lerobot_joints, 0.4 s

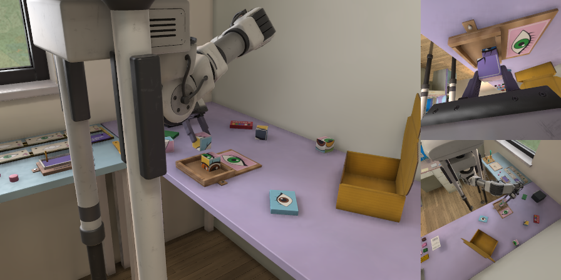R joints -12 109 -118 103 116 -102 15, 517 263 98, 0 -69 -73, 100 -1 0, 43. Torso joints 616. Base. Camera -103 -607 521, 56 74 -38, 80 -60 1
{"j1.pos": -12.2, "j2.pos": 108.5, "j3.pos": -118.1, "j4.pos": 102.6, "j5.pos": 115.8, "j6.pos": -101.6, "j7.pos": 14.5, "grip.pos": 39, "t1.pos": 615.7, "forward.pos": 0.0, "left.pos": 0.0, "turn_left.pos": 0.0}

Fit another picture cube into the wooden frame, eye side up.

{"j1.pos": -12.2, "j2.pos": 108.0, "j3.pos": -118.3, "j4.pos": 102.3, "j5.pos": 115.3, "j6.pos": -101.3, "j7.pos": 14.4, "grip.pos": 37, "t1.pos": 615.8, "forward.pos": -0.1, "left.pos": 0.0, "turn_left.pos": 0.0}
